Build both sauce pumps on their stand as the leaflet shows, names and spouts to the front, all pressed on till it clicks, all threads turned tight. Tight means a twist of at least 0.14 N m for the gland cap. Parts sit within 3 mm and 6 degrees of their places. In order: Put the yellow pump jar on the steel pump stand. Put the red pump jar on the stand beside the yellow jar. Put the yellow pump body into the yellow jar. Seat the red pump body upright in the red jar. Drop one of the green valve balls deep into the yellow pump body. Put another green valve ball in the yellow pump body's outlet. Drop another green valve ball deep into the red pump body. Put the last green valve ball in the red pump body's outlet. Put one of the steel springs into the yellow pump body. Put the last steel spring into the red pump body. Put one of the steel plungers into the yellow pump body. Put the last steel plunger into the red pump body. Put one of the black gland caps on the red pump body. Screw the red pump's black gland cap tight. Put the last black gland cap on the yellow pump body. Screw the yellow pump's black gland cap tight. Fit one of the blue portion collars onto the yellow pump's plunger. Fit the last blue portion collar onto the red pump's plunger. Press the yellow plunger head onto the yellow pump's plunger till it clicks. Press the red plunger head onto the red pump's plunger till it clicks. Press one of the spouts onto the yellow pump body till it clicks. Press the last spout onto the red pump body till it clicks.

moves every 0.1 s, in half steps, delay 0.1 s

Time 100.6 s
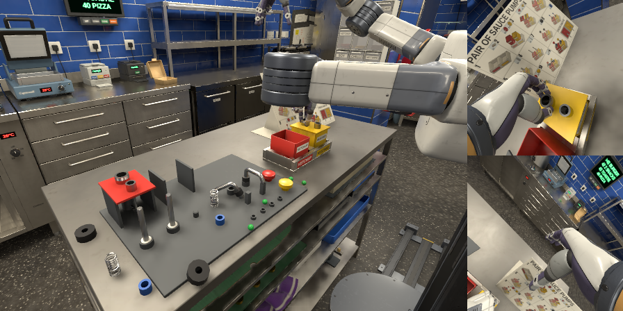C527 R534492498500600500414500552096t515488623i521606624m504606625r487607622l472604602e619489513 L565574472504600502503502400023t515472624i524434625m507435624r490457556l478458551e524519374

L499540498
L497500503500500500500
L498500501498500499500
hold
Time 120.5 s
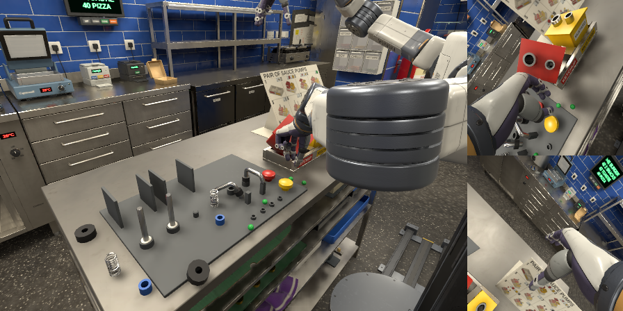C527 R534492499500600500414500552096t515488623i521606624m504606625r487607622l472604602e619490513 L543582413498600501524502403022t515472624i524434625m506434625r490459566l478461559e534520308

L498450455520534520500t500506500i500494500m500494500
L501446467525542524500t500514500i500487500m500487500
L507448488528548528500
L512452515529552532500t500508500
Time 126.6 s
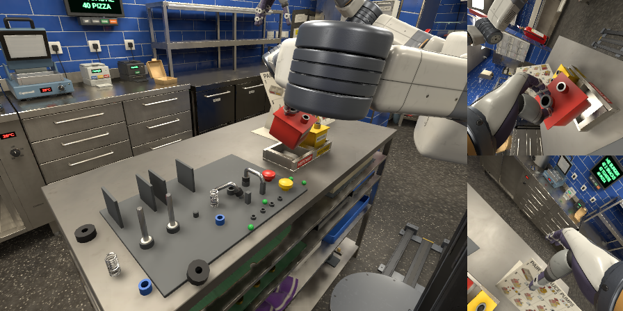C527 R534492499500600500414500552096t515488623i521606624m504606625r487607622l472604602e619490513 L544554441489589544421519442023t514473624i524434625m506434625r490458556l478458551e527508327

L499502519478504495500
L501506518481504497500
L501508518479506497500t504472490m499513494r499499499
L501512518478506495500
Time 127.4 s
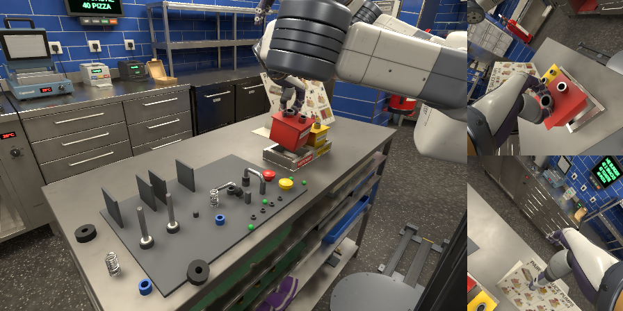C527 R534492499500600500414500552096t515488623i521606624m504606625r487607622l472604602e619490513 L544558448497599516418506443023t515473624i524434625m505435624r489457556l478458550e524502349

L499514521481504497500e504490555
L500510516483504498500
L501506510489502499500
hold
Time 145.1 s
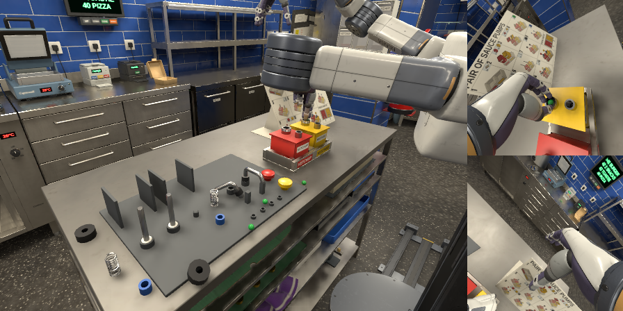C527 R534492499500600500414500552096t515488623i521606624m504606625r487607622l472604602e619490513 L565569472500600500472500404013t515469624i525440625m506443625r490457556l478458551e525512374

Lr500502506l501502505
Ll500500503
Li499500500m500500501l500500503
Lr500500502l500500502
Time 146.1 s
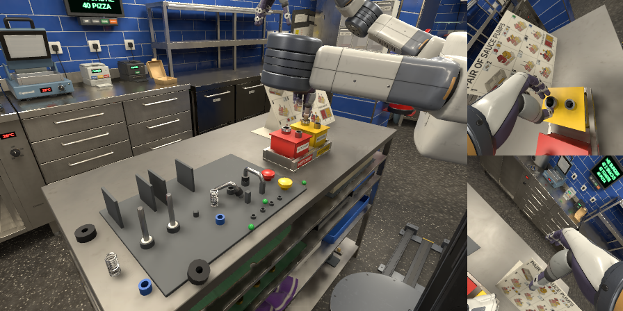C527 R534492499500600500414500552096t515488623i521606624m504606625r487607622l472604602e619490513 L565569472500600500472500404027t515474624i524432625m507433626r490460566l479460559e525512374

L499464498
L498446492500506500500t500499500i500501500m500501500e501472489
L495442483500516500500
L491458465500530500500
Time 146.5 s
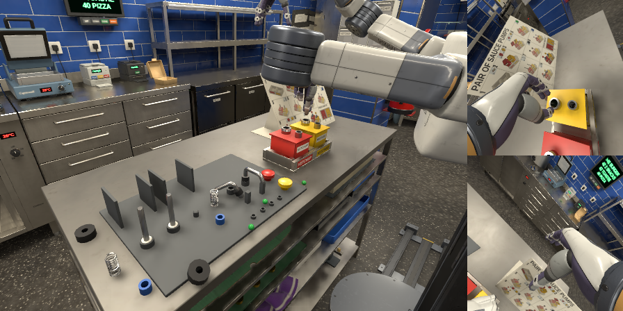C527 R534492499500600500414500552096t515488623i521606624m504606625r487607622l472604602e619490513 L565561471500600500469500405026t515474624i524433625m506433626r490460566l478461559e525509373

L488484447500544500500
L484506432500558500500
L481514422500566500500
L480516418500572500500e492548461
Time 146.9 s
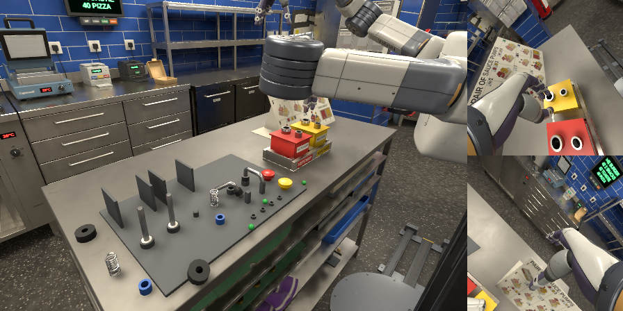C527 R534492499500600500414500552096t515488623i521606624m504606625r487607622l472604602e619490513 L563558460500600500441500420025t515473624i524433625m506433626r490460566l478461559e523513365

Re500500500 L482516418498574501500e495536466
L482518418498574501500e497530472
L482520416498574499500e498526478
L480516416498572499500
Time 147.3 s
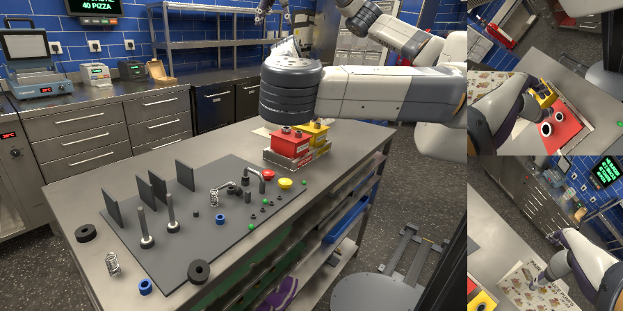C527 R534492499500600500414500552096t515488623i521606624m504606625r487607622l472604602e619490513 L559562443500600501409500458025t515473624i524433625m506433626r490460566l478461559e522521358

L480516416498572501500
L482516416498572501500
L482518416498574501500e500506485
L481532420498570501500
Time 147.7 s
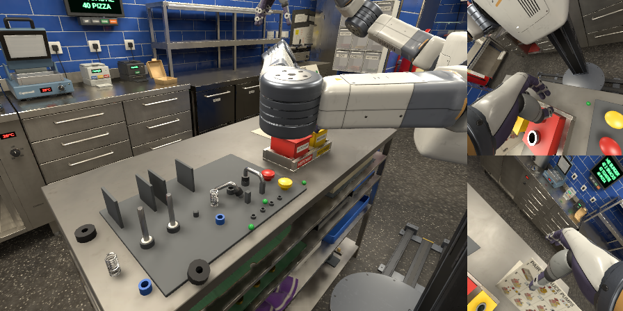C527 R534492499500600500414500552096t515488623i521606624m504606625r487607622l472604602e619490513 L555565426500600501400500507025t515473624i524433625m506433626r490460566l478461559e522525353

L482552426498564501500
L486578440498552501500
L489596459499536502500
L494596479499520502500e505538495
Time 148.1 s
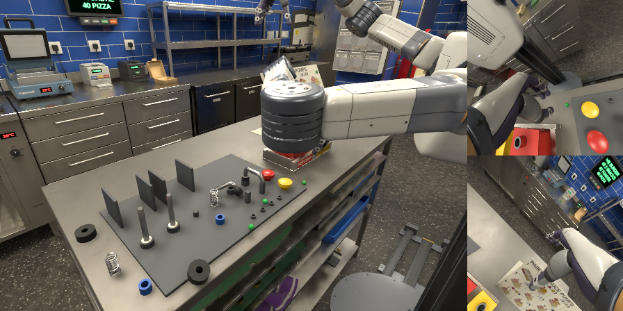C527 R534492499500600500414500552096t515488623i521606624m504606625r487607622l472604602e619490513 L552579412500600501413500548025t515473624i524433625m506433626r490460566l478461559e522532348

L497578490
L499548498500502500500
hold
L500506500
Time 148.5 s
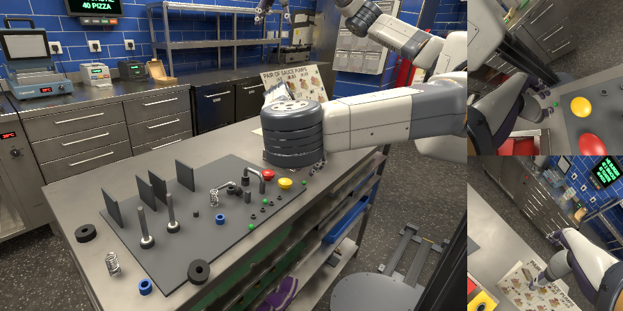C527 R534492499500600500414500552096t515488623i521606624m504606625r487607622l472604602e619490513 L552590411500600500414500552025t515473624i524433625m506433626r490460566l478461559e523536348

hold
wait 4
L502520499
L502540499
L502550499
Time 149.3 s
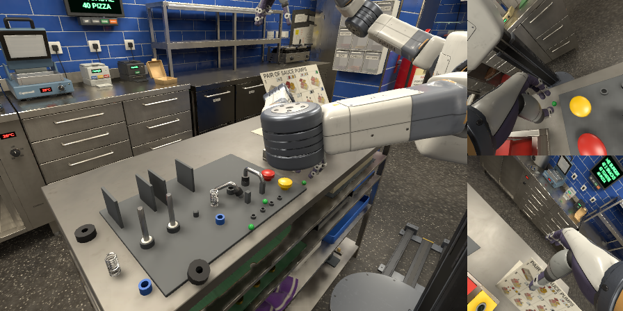C527 R534492499500600500414500552096t515488623i521606624m504606625r487607622l472604602e619490513 L552593411500600500414500552025t515473624i524433625m506433626r490460566l478461559e523537348

L500544500
L500528500
hold
hold
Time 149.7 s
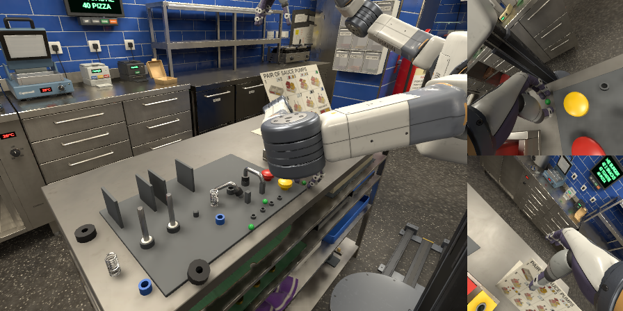C527 R534492499500600500414500552096t515488623i521606624m504606625r487607622l472604602e619490513 L552600411500600500414500552025t515473624i524433625m506433626r490460566l478461559e524541348

Lt500495500i500505500m500506500
hold
Lt500495500i500505500m500506500
L500502500t500495500i500505500m500506500
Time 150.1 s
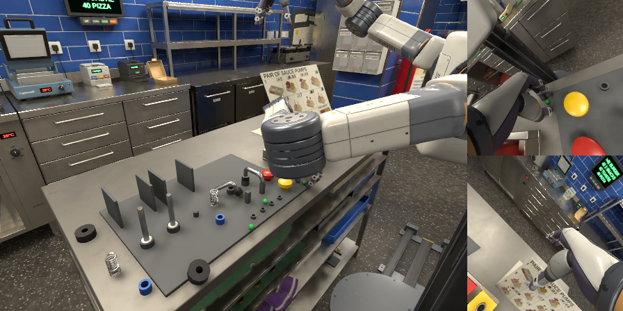C527 R534492499500600500414500552096t515488623i521606624m504606625r487607622l472604602e619490513 L552600411500600500414500552017t515470625i524437625m506439626r490460566l478461559e524541348

Lt500495500i500505500m500506500
Lt500494500i500506500m500506500
Lt500493500i500506500m500506500
Lt500498499i500506499m500501499
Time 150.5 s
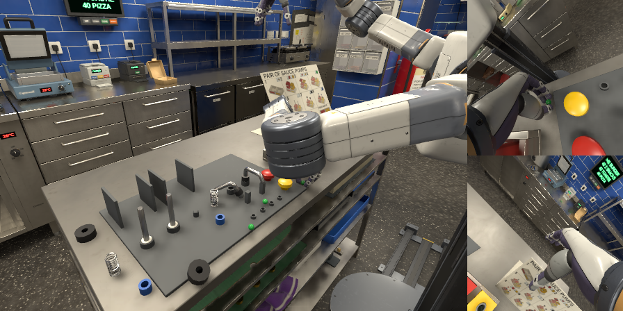C527 R534492499500600500414500552096t515488623i521606624m504606625r487607622l472604602e619490513 L552600411500600500414500552008t515467626i524444626m507445626r490460566l478461559e524541348

Lt500493498i500502499m500503498
Lt501488496i499503498m499505497r500500498l501500499
Lt502483495i498505498m499507497r500500497l501499497
Li498506498
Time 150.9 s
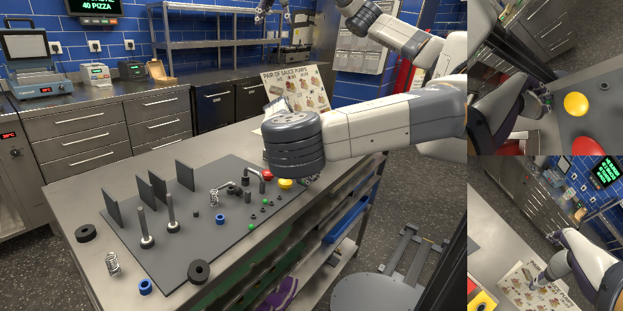C527 R534492499500600500414500552096t515488623i521606624m504606625r487607622l472604602e619490513 L552600411500600500414500552006t515466625i524444625m506446625r490460565l479461559e524541348

Li498507497r500500497l501500497
Lr500500497l500500498
Lt501485495l500500498
Lr500500497l500500498
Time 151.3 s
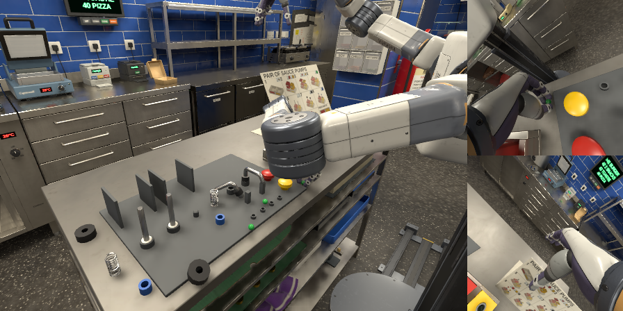C527 R534492499500600500414500552096t515488623i521606624m504606625r487607622l472604602e619490513 L552600411500600500414500552005t515465625i524444625m506447625r490460561l479460555e524541348

hold
Lr500499497l500499498
L500488500
L501462502
L504428507500494500500r500499499l500499499e492462502
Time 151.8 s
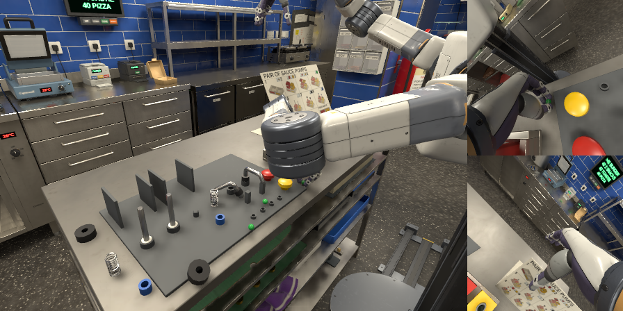C527 R534492499500600500414500552096t515488623i521606624m504606625r487607622l472604602e619490513 L552598411500600500414500552005t515465625i524444625m506447625r490459558l478459552e524541348

L509400516500484500500e491450505
L516394535498470501500e491452515
L523410556498452501500r500499499e494466518
L530438573499436498500e497474526
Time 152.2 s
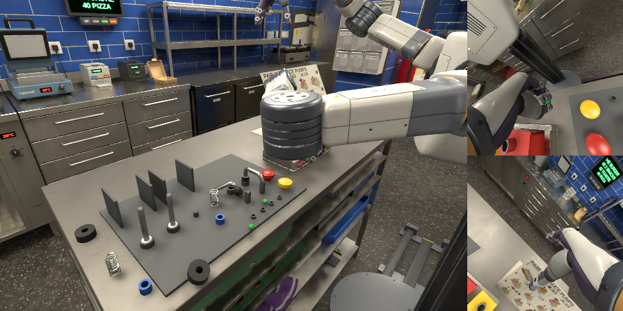C527 R534492499500600500414500552096t515488623i521606624m504606625r487607622l472604602e619490513 L555578417499600500406499534005t515465625i524444625m506447625r490458557l478459551e522531351

L534458582501428498500
L536470588500424500500
L538474589500424500500
L538476587502424499500
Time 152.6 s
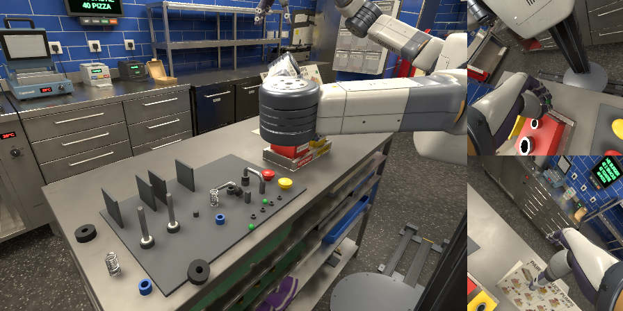C527 R534492499500600500414500552096t515488623i521606624m504606625r487607622l472604602e619490512 L561571432500600499401500490005t515465625i524444625m506447625r490458556l478459551e522529354

L538476587502424499500e500476523
L535474586502424499500e499460529
L537476585502424501500e502456537
L533480576502432501500e506456540
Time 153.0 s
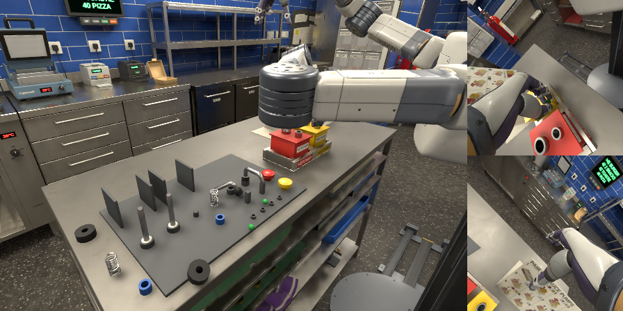C527 R534492499500600500414500552096t515488623i521606624m504606625r487607622l472604602e619490513 L568566449500600499419500441005t515465625i524444625m506447625r490458556l478459551e522523360

L528482567502442501500
L521498546502458499500
L512510530502474499500
L506522513500488500500
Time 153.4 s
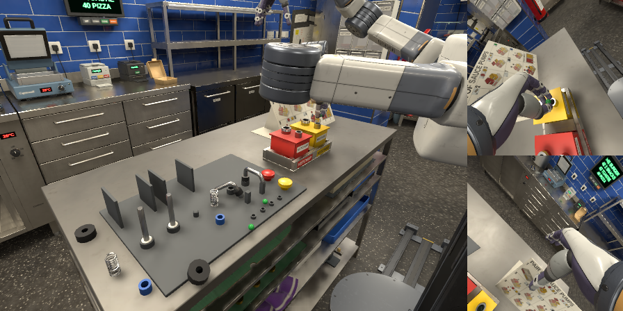C527 R534492499500600500414500552096t515488623i521606624m504606625r487607622l472604602e619490512 L574563461500600500445500416005t515465625i524444625m506447625r490458556l478459551e523515368

hold
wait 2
L500500500
hold
hold
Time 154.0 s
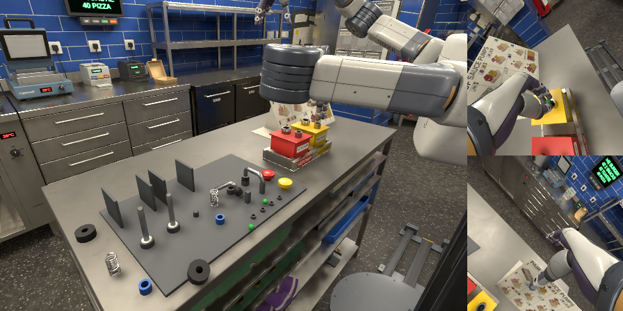C527 R534492499500600500414500552096t515488623i521606624m504606625r487607622l472604602e619490512 L574566462500600499448500415005t515465625i524444625m506447625r490458556l478459551e524516370

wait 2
L498512501
L499520502
L498518501502498499500
Lt500489497i499506498m500504498
L500502500500500500500t500496499i500502499m500501499
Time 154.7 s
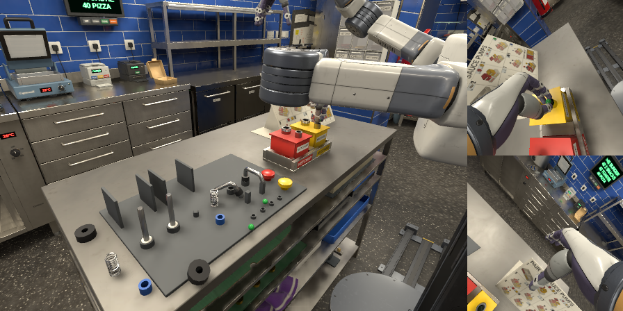C527 R534492499500600500414500552096t515488623i521606624m504606625r487607622l472604602e619490512 L574568463500600500448500414005t515465625i524444625m506447625r490458556l478459551e524517370

L500500500t500501500i500499500m500499500
Lt500503500i500497500m500497500
Lt500505500i500495500m500495500
L500500500t500510500i500489500m500486500r500500503l500501501
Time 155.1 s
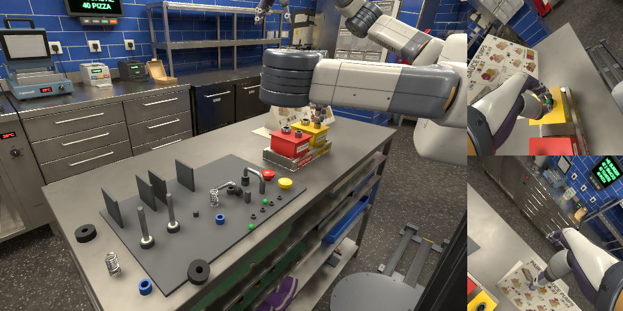C527 R534492499500600500414500552096t515488623i521606624m504606625r487607622l472604602e619490512 L574569463500600500448500414009t515467625i524442625m506445625r490458556l478459551e523518370

Lt500506500i500491500m500489500r500501504l501502505
Li500495500r500502507l500501504
Lm500499500l500501503
Lr500501505l500500502
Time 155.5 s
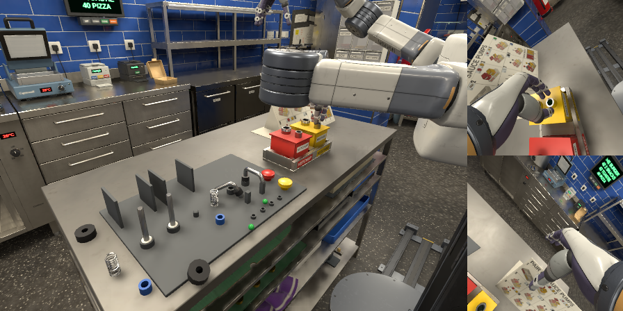C527 R534492499500600500414500552096t515488623i521606624m504606625r487607622l472604602e619490512 L574569463500600500448500414027t515474625i524432625m506433625r490459561l478460555e523518370

Lr500500502
Lr500500502l501500502
hold
Ll500500502
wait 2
Li499498501
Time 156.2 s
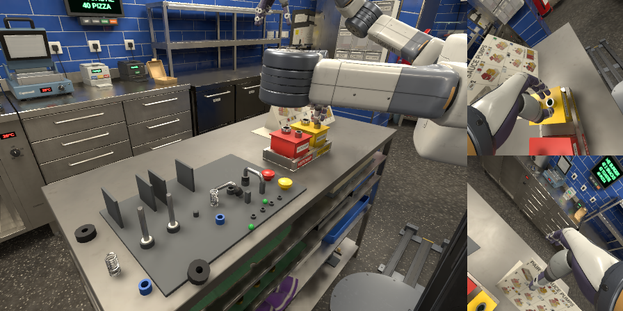C527 R534492499500600500414500552096t515488623i521606624m504606625r487607622l472604602e619490512 L574569463500600500448500414027t515474625i524432625m506433625r490460566l478460559e523518370

Lt500508501i498489502m499508494
Lt500522502i496475502m499519478
Lt500532499i496468498m500521463
Lt500529497i494474496m500512461
Li498486496m500503476
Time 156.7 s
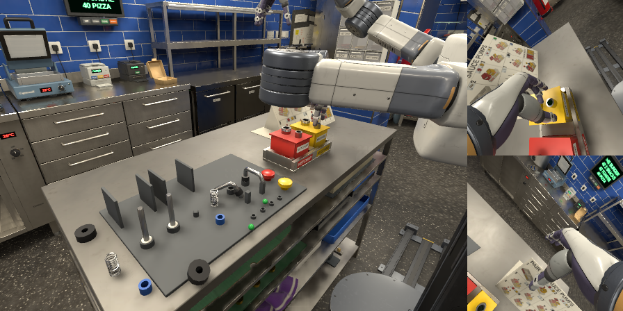C527 R534492499500600500414500552096t515488623i521606624m504606625r487607622l472604602e619490512 L574569463500600500448500414050t515495627i521408628m505452603r490460566l478460559e523518370

Li496495498m501502490
Lm501501494
Li498500500
Lm500500497
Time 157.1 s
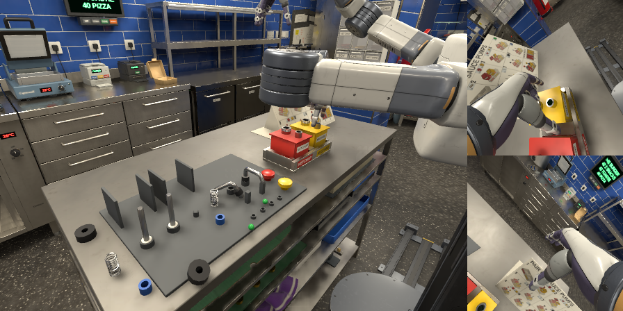C527 R534492499500600500414500552096t515488623i521606624m504606625r487607622l472604602e619490512 L574569463500600500448500414071t515512623i516394624m506456577r490460566l478460559e523518370

hold
hold
L500476500
L499452498500498500500t501490502i500505502
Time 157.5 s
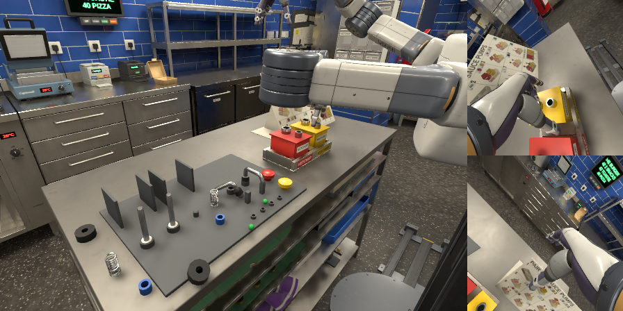C527 R534492499500600500414500552096t515488623i521606624m504606625r487607622l472604602e619490512 L574569463500600500448500414072t515512623i515394624m506456574r490460566l478460559e523518370

L493440489501488502500t501483502i500511502
L486446479500476500500i500511501
L476472463500460500500t500490500i500512500e499460449
L464496450500446500500t500491499i500510499e498464432
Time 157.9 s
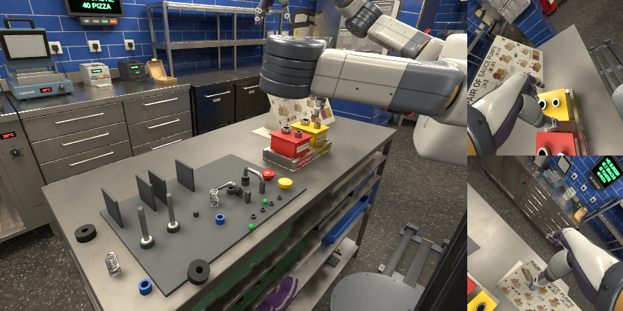C527 R534492499500600500414500552096t515488623i521606624m504606625r487607622l472604602e619490512 L572559461500600500455500411052t516497625i515405626m506456574r490460566l478460559e523512367

L459512439500436500500t500489499i500512500
L456516435500430500500t500488500i500512500
L456516435500428500500t500489500i500513500
L454516436500426500500t500491500i500512500
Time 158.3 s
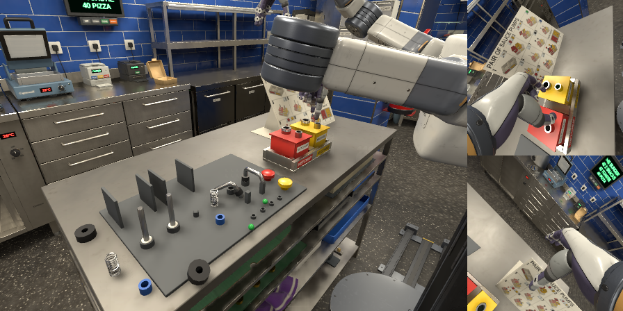C527 R534492499500600500414500552096t515488623i521606624m504606625r487607622l472604602e619490512 L564559449500600500495500400032t515485624i515419625m506456574r490460566l478460559e523506352

L454518436500426500500t500492500i500510500
L456518435500426500500t500497500i500504500
L456518435498428499500t500498500i500504500e505496472
L453516434498428499500i500502500
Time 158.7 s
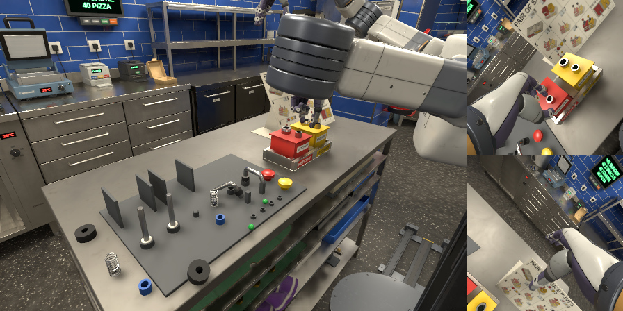C527 R534492499500600500414500552096t515488623i521606624m504606625r487607622l472604602e619490512 L555563436500600501545501411016t515475624i515432625m506456574r490460566l478460559e524507342

L453516434498426501500t500495499i500506499m500500499r500500499l501500499
L456518435498426501500t500498500i500502500m500501500r499500500l501501500
L455518433498426501500t500494499i500506499m500500499r500500499l501500499
L453518434498426501500t500499500i500501500m500500501r500500501l500500501e502502491
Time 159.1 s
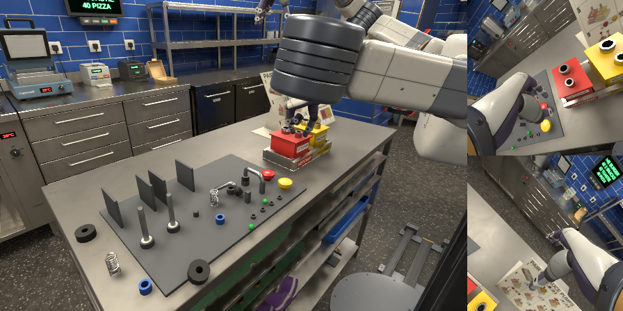C527 R534492499500600500414500552096t515488623i521606624m504606625r487607622l472604602e619490512 L546566423500600501582501443011t515473624i516436625m506457574r490460565l479461559e525507337

L453518434498428499500t499501500i499498500l500500501
L453518434498426499500
L455518433498426499500
L456518435498426501500e503496489
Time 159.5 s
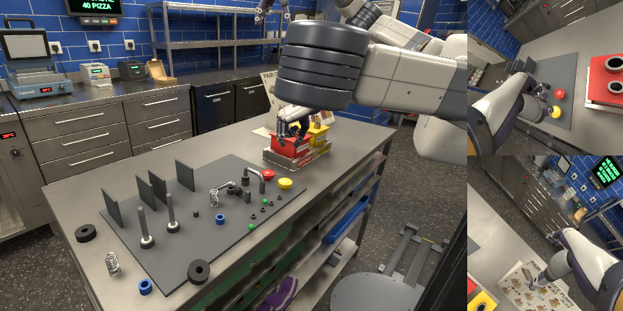C527 R534492499500600500414500552096t515488623i521606624m504606625r487607622l472604602e619490512 L537569410500600501600500491011t515472624i515435625m506457575r490460566l479461560e525509333

L454518436498426501500e507472488
L454516436498428501500e509470485
L456518435498428499500e508478483
L459524439499434498500e508488483
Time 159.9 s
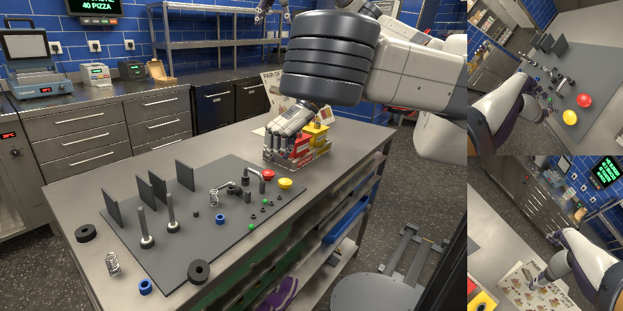C527 R534492499500600500414500552096t515488623i521606624m504606625r487607622l472604602e619490512 L527573397500600500591500541012t515473624i515434625m506457575r490460566l479461560e526506330

L466540451500446500500e502508491
L474558464498460501500e495524497
L487566481498478501500e491530506
L494558491500490500500
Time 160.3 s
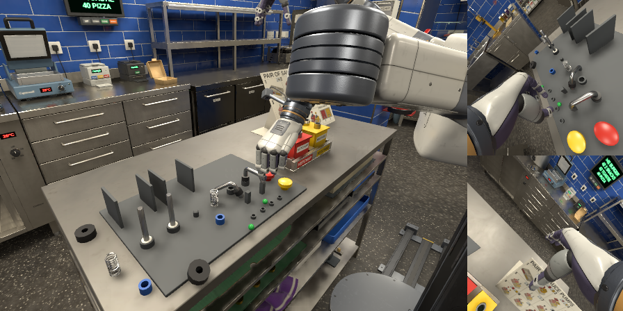C527 R534492499500600500414500552096t515488623i521606624m504606625r487607622l472604602e619490512 L520582385500600500567500574012t515473624i515434625m506457575r490460566l479461560e526509328

L500532500
hold
hold
L500500500
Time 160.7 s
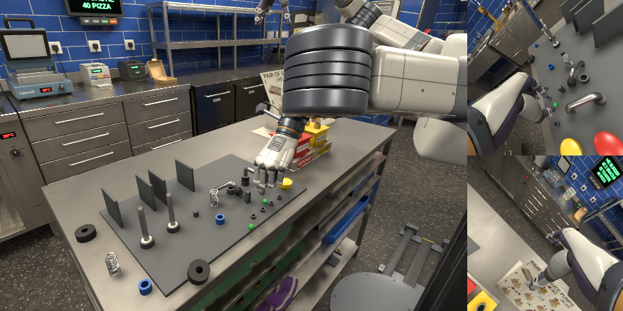C527 R534492499500600500414500552096t515488623i521606624m504606625r487607622l472604602e619490512 L520588385500600500566500576012t515473624i515434625m506457575r490460566l479461560e526511329

hold
hold
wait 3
L501520502
L501540502
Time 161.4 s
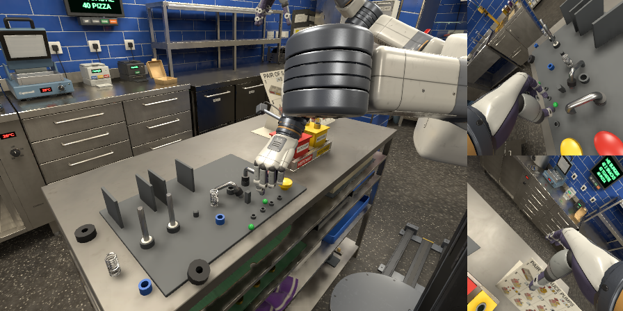C527 R534492499500600500414500552096t515488623i521606624m504606625r487607622l472604602e619490512 L520589385500600500566500575012t515473624i515434625m506457575r490460566l479461560e526511329

L501552502
L500546500
L500530500
hold
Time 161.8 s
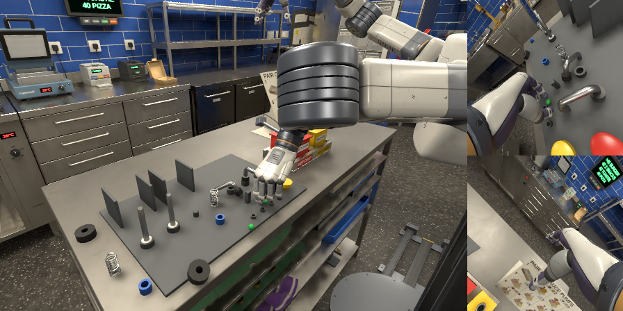C527 R534492499500600500414500552096t515488623i521606624m504606625r487607622l472604602e619490512 L520598385500600500566500575012t515473624i515434625m506457575r490460566l479461560e525515331

hold
Lt500496500i500504500
hold
Lt500496500
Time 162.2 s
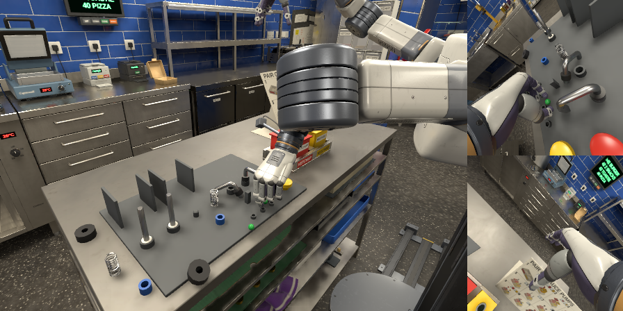C527 R534492499500600500414500552096t515488623i521606624m504606625r487607622l472604602e619490512 L520598385500600500566500575010t515471624i515435625m506457575r490460566l479461560e524516331

Lt500497500i500505500
Lt500497500
Lt500497500i501506500
Lt500497501i501507500
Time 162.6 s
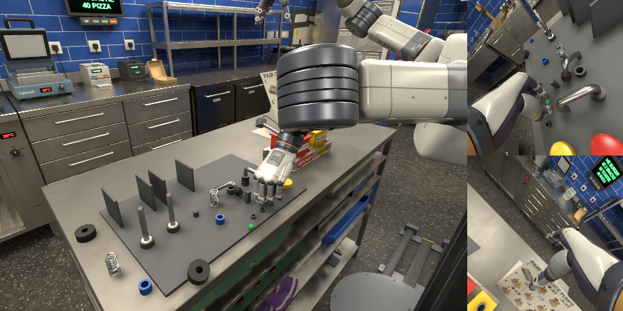C527 R534492499500600500414500552096t515488623i521606624m504606625r487607622l472604602e619490512 L520598385500600500566500575004t515467624i515438626m506457575r490460566l479461560e525516331

Lt500497500
Lt500498499i501505498
Lt501493497i502510496m500500498r500500498l500500499
Lt501488495i502514494m500500497r500500497l500500497
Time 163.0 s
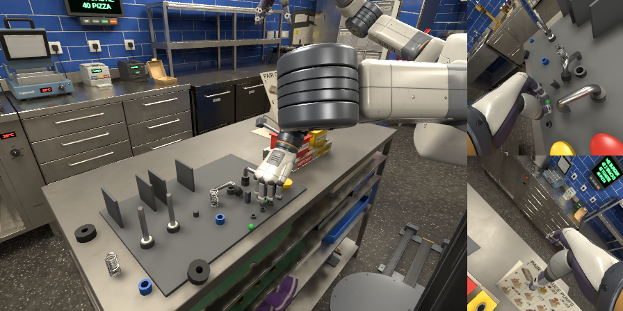C527 R534492499500600500414500552096t515488623i521606624m504606625r487607622l472604602e619490512 L520598385500600500566500575003t515466624i516441626m506457575r490460566l479461560e525516331

Lt502485495i502514495m500500497l501500497
Lm500500497r500500497
L502502499m500500497r500500497l501499497
Lm500500497r500500497
